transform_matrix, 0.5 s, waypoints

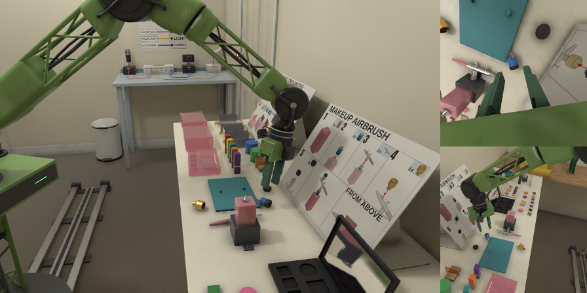R 943 173 66, -14 -10 -98, 50 85 -16, 38. Base. Camera 1017 -663 515, -24 90 -37, 97 25 0
matrix: -0.857 0.496 -0.142 0.943 0.510 0.854 -0.101 0.173 0.071 -0.159 -0.985 0.066; gripper: 0.038
base: 0.000 0.000 0.000

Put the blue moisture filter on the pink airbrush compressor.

matrix: -0.858 0.494 -0.139 0.942 0.509 0.855 -0.099 0.172 0.070 -0.156 -0.985 0.062; gripper: 0.035
base: 0.000 0.000 0.001
